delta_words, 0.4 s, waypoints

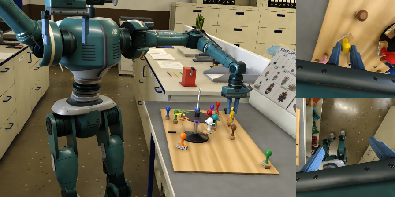R -239 141 1002, 0 100 0, -80 0 -60, 110. L 425 502 1470, 0 100 0, -96 0 -27, 23. Base. Camera 621, 2 30 95, 100 -5 0

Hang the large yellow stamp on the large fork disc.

R right 0 L left 91 up 115 away 1 ccw 7 close 23 B500500500
